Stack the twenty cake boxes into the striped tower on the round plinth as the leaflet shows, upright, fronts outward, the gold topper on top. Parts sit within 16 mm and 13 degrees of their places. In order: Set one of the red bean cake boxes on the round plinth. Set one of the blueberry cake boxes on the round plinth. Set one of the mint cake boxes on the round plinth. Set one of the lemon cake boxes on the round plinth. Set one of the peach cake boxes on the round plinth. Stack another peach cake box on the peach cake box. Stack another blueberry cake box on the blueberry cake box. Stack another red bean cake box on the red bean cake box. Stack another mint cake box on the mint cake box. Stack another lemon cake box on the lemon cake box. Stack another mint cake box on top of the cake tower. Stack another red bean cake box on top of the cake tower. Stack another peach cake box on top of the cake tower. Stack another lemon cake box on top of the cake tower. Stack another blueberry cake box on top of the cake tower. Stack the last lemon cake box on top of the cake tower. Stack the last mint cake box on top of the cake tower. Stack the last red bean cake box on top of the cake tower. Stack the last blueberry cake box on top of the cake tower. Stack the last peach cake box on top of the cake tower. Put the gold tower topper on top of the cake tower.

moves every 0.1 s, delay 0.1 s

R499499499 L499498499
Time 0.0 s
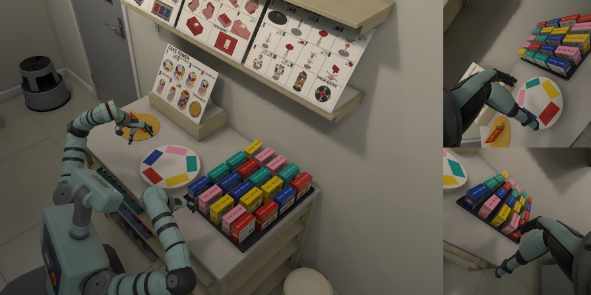C544 R468793462500600500585500553081t513490603i518589604m503590605e476764381 L421770544500600500416500446081t513510603i518411604m503410605e349771559

hold
R497500499501500502500
R495501500502500505500
R492503501502499508500e502504498
R488505502503499511500e501503497
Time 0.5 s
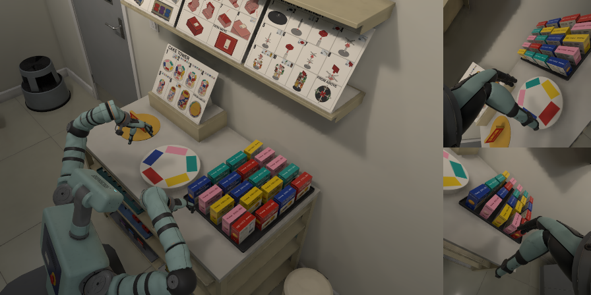C544 R467793462496600501584503553081t513490603i518589604m503590605e476765381 L421770544500600500416500447081t513510603i518411604m503410605e349771559

R484506502505500514500e503506496
R481505503506500518500e504508495
R477504503507501522500e504510494
R472502504508502527500e504511493
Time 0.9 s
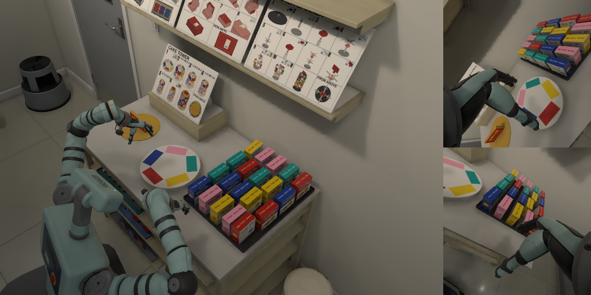C544 R458796464471595508581520555081t513490603i518589604m503590605e477768379 L421770544500600500415500447081t513510603i518411604m503410605e349771559

R469498505509504531500e504512491
R467491505509506535500e503511490
R466484504509508540500e503513489
R468476504508510544500e502512488
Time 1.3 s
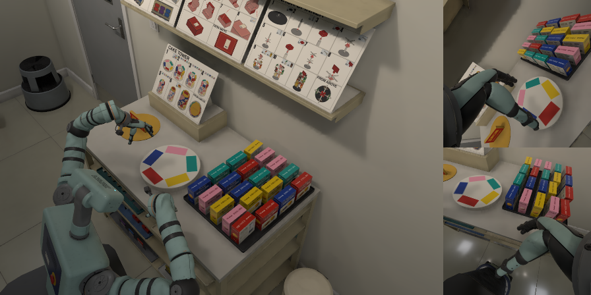C544 R443794467431569522568550553081t513490603i518589604m503590605e478772374 L421770544500600500415500447081t513510603i518411604m503410605e349771559

R472468505507513548500e502513488
R480459506505516552500e502514488
R491453506503517556500e501514487
R504449507501519560500e501515487
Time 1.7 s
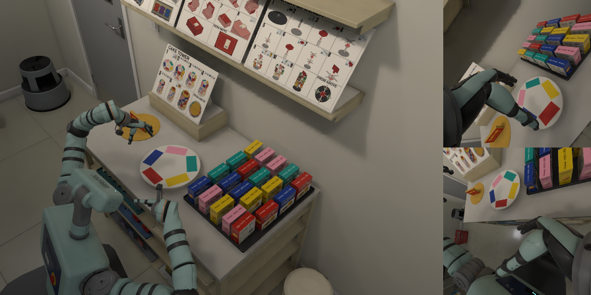C544 R432780470410515541535580549081t513490603i518589604m503590605e479776370 L421770544500600500415500447081t513510603i518411604m503410605e349771559

R520449506499521563500e500516486
R534454505496521565500e498513485
R547463504494521567500e497512484
R558475502492521568500
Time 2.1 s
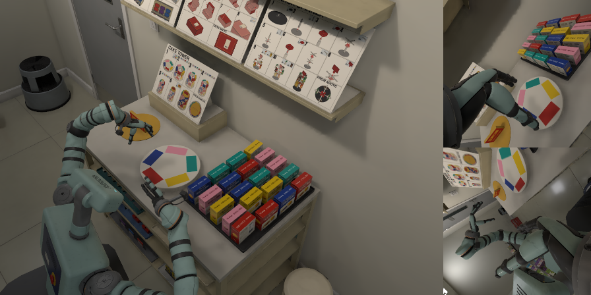C544 R441756474448445566468584544081t513490603i518589604m503590605e478781364 L421770544500600500415500447081t513510603i518411604m503410605e349771559

R565491500490521569500
R567507496490521569500
R565521491489521568500
R561532487489522566500e495505489
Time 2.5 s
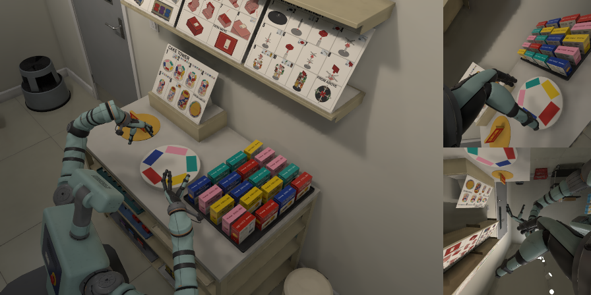C544 R475754474544456578420520556081t513490603i518589604m503590605e475785355 L421770544500600500415500447081t513510603i518411604m503410605e349771559

R554537483490523562500e497505493
R546538479490524559500e499504497
R535536476490524555500e500502499
R523535474490523550500e501502500
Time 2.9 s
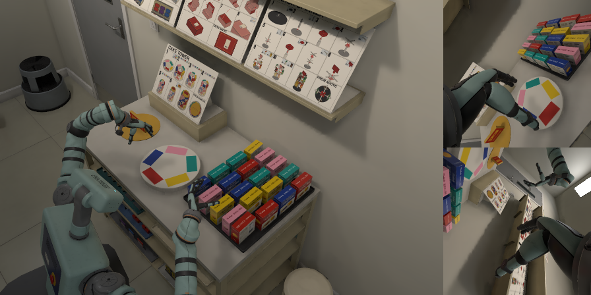C544 R499773466577528557452467581081t513490603i518589604m503590605e473787352 L421770544500600500416500447081t513510603i518411604m503410605e349771559

R512532472489521546500e501501500
R501528471489518542500e501500502
R494522472489516538500e501499502
R490516473489515533500e501499501 L499499499
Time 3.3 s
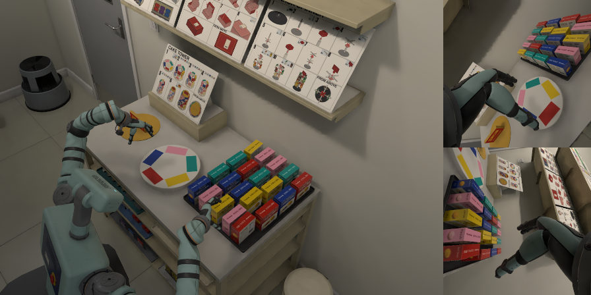C544 R503789453552581528502466594081t513490603i518589604m503590605e473786351 L421770544500600500415500447081t513510603i518411604m503410605e349771559

R486510474490513529500e502501502
R485504475492510524500e501500502
R487501478493509520500e501501501
R488498481493507516500e501500501
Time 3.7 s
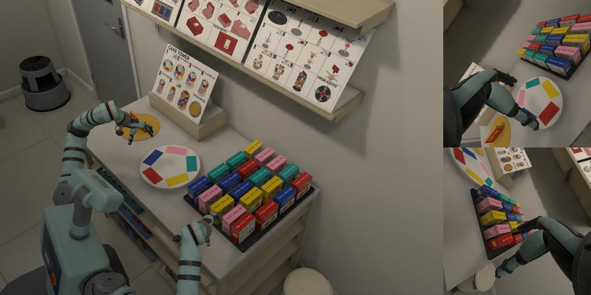C544 R497793443522597511527483595081t513490603i518589604m503590605e472786351 L421770544500600500415500447081t513510603i518411604m503410605e349771559

R489497485494505512500e501498502
R492497488496504509500e501500501
R494497491497503506500e502501502
R496498495498502503500
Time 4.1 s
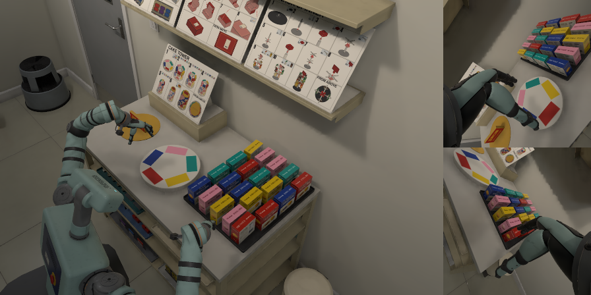C544 R492793435502600501538498593081t513490603i518589604m503590605e472785350 L421770544500600500416500447081t513510603i518411604m503410605e349771559

hold
hold
hold
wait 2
R498497499
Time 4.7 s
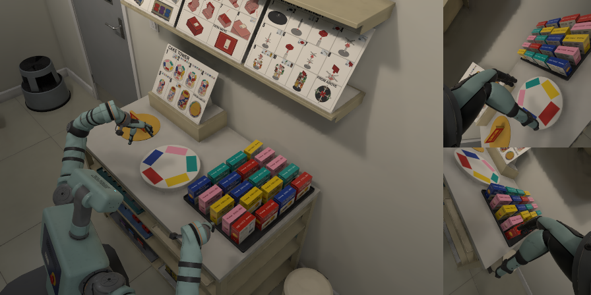C544 R492793435500600500539500592081t513490603i518589604m503590605e472785350 L421770544500600500415500447081t513510603i518411604m503410605e349771559

hold
hold
hold
R498495499 L498495499
R497487499e500492501 L497488498e495487496
